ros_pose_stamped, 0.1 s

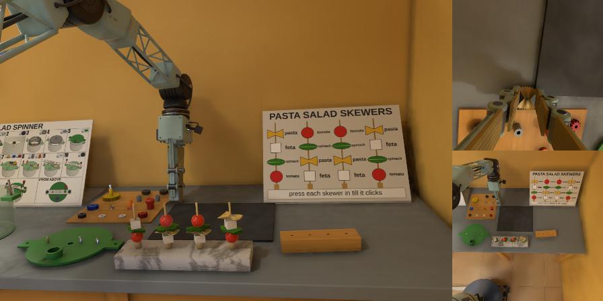R 720 610 34, -16 -23 -96, -54 -79 28, 29. Base. Camera 405 -496 404, 40 89 -21, 90 -42 -6
pose: {position: {x: 0.7198, y: 0.6100, z: 0.0340}, orientation: {x: 0.946, y: -0.291, z: -0.043, w: 0.133}}
gripper: {position: 0.0293}
base: {forward: 0.0000, left: 0.0000, turn_left: 0.000}

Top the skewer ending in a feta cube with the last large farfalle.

pose: {position: {x: 0.7187, y: 0.6083, z: 0.0450}, orientation: {x: 0.947, y: -0.292, z: -0.038, w: 0.130}}
gripper: {position: 0.0000}
base: {forward: -0.0001, left: 0.0001, turn_left: 0.000}
